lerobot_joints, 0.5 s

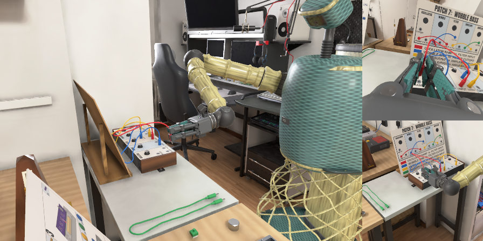R joints 107 21 66 124 9 81 117, 735 127 123, 95 27 -14, 26 -96 -8, 10. Torso joints 467. Base. Camera 846 1029 471, -15 -94 -31, -99 16 -1
{"j1.pos": 107.0, "j2.pos": 20.8, "j3.pos": 65.9, "j4.pos": 124.3, "j5.pos": 8.7, "j6.pos": 81.1, "j7.pos": 117.2, "grip.pos": 9, "t1.pos": 466.7, "forward.pos": 0.0, "left.pos": 0.0, "turn_left.pos": 0.0}

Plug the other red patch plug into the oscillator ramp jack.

{"j1.pos": 105.4, "j2.pos": 21.0, "j3.pos": 60.7, "j4.pos": 122.7, "j5.pos": -5.5, "j6.pos": 78.8, "j7.pos": 117.4, "grip.pos": 0, "t1.pos": 466.8, "forward.pos": -0.2, "left.pos": 0.0, "turn_left.pos": 0.0}
